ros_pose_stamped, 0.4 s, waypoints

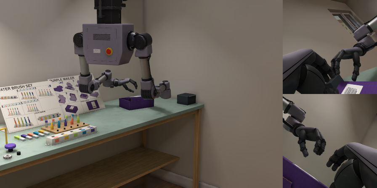R 522 -48 119, 42 69 -59, 30 51 81, 51, tips 15 14 125, 23 80 125, 5 80 126, -14 80 122, -35 81 109. L 504 55 145, 31 -66 -69, -27 63 -73, 21, tips 15 -28 125, 22 -65 125, 5 -65 125, -12 -65 122, -32 -66 110. Base. Camera -2168 -1206 693, 89 40 -19, 41 -91 0
right_pose: {position: {x: 0.5224, y: -0.0479, z: 0.1185}, orientation: {x: 0.239, y: 0.859, z: 0.435, w: 0.122}}
right_gripper: {position: 0.0514}
right_thumb: {thumb_x: 0.0146, thumb_y: 0.0137, thumb_z: 0.1246}
right_index: {index_x: 0.0235, index_y: 0.0801, index_z: 0.1252}
right_middle: {middle_x: 0.0050, middle_y: 0.0803, middle_z: 0.1255}
right_ring: {ring_x: -0.0138, ring_y: 0.0805, ring_z: 0.1218}
right_little: {little_x: -0.0351, little_y: 0.0807, little_z: 0.1095}
left_pose: {position: {x: 0.5036, y: 0.0549, z: 0.1452}, orientation: {x: -0.191, y: 0.899, z: -0.385, w: 0.089}}
left_gripper: {position: 0.0214}
left_thumb: {thumb_x: 0.0151, thumb_y: -0.0283, thumb_z: 0.1248}
left_index: {index_x: 0.0221, index_y: -0.0648, index_z: 0.1252}
left_middle: {middle_x: 0.0050, middle_y: -0.0646, middle_z: 0.1251}
left_ring: {ring_x: -0.0124, ring_y: -0.0653, ring_z: 0.1216}
left_little: {little_x: -0.0320, little_y: -0.0656, little_z: 0.1097}
base: {forward: 0.0000, left: 0.0000, turn_left: 0.000}

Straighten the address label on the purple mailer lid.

right_pose: {position: {x: 0.5345, y: -0.0268, z: 0.1176}, orientation: {x: 0.239, y: 0.859, z: 0.436, w: 0.122}}
right_gripper: {position: 0.0513}
right_thumb: {thumb_x: 0.0147, thumb_y: 0.0136, thumb_z: 0.1246}
right_index: {index_x: 0.0233, index_y: 0.0805, index_z: 0.1252}
right_middle: {middle_x: 0.0050, middle_y: 0.0804, middle_z: 0.1255}
right_ring: {ring_x: -0.0138, ring_y: 0.0807, ring_z: 0.1218}
right_little: {little_x: -0.0349, little_y: 0.0803, little_z: 0.1094}
left_pose: {position: {x: 0.4942, y: 0.0713, z: 0.1547}, orientation: {x: -0.295, y: 0.858, z: -0.396, w: 0.138}}
left_thumb: {thumb_x: 0.0151, thumb_y: -0.0280, thumb_z: 0.1247}
left_index: {index_x: 0.0220, index_y: -0.0652, index_z: 0.1254}
left_middle: {middle_x: 0.0050, middle_y: -0.0651, middle_z: 0.1253}
left_ring: {ring_x: -0.0128, ring_y: -0.0654, ring_z: 0.1216}
left_little: {little_x: -0.0318, little_y: -0.0656, little_z: 0.1097}
